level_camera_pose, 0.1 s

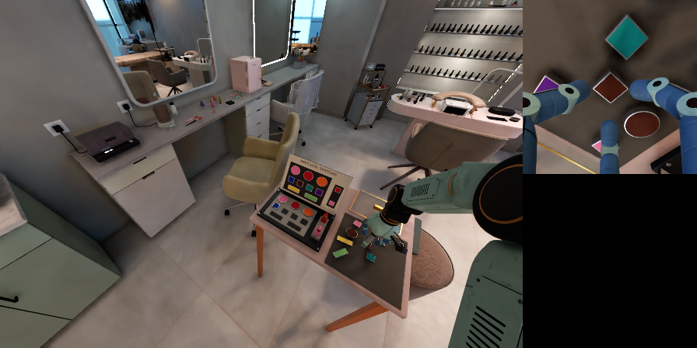R 421 652 315, 0 100 0, -91 0 41, 42, tips 0 -29 147, 26 15 147, -25 14 146. Base. Camera 689, 0 69 73, 100 0 0
R605663329500600500409500541042t500500500i500500500m500500500 B500500500

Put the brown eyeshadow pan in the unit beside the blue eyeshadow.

R605666329500600500409500541041t500503500i497498500m501499500
